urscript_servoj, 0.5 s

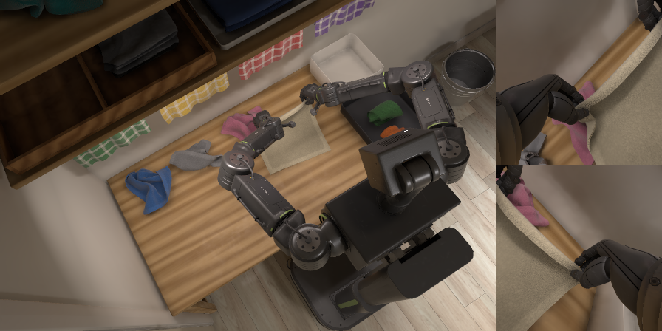R joints 74 36 -110 83 31 -39 77, 605 -160 897, 6 1 -100, 99 14 7, 0, tips 16 37 102, 20 50 106, 4 46 105, -11 41 102, -24 43 92. L joints 81 13 -123 75 36 -42 93, 607 29 897, 7 -1 -100, -99 14 -7, 5, tips 14 -30 104, 18 -48 106, 3 -48 106, -11 -42 102, -24 -43 92. Torso joints 841. Base. Camera -40 342 2288, 36 -11 -93, -51 -85 -10
servoj([1.2899, 0.6275, -1.9114, 1.4548, 0.5473, -0.6790, 1.3466]) # right
rq_move(255) # right
set_thumb([0.016, 0.037, 0.102]) # right
set_index([0.020, 0.050, 0.106]) # right
set_middle([0.004, 0.046, 0.105]) # right
set_ring([-0.011, 0.041, 0.102]) # right
set_little([-0.024, 0.043, 0.092]) # right
servoj([1.4156, 0.2339, -2.1412, 1.3087, 0.6296, -0.7402, 1.6315]) # left
rq_move(240) # left
set_thumb([0.014, -0.030, 0.104]) # left
set_index([0.018, -0.048, 0.106]) # left
set_middle([0.003, -0.048, 0.106]) # left
set_ring([-0.011, -0.042, 0.102]) # left
set_little([-0.024, -0.043, 0.092]) # left
set_torso([0.841])
set_base([0.000, 0.000, 0.0000])

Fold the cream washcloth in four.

servoj([1.2077, 0.6591, -1.8462, 1.6588, 0.3915, -0.9681, 1.5875]) # right
set_thumb([0.017, 0.061, 0.088]) # right
set_index([0.017, 0.030, 0.097]) # right
set_middle([0.003, 0.039, 0.101]) # right
set_little([-0.023, 0.043, 0.092]) # right
servoj([1.4186, 0.3126, -2.1500, 1.4274, 0.5430, -0.7273, 1.6398]) # left
rq_move(255) # left
set_thumb([0.014, -0.045, 0.099]) # left
set_index([0.017, -0.038, 0.102]) # left
set_middle([0.004, -0.043, 0.104]) # left
set_little([-0.023, -0.043, 0.092]) # left
set_base([0.000, 0.000, 0.0001])
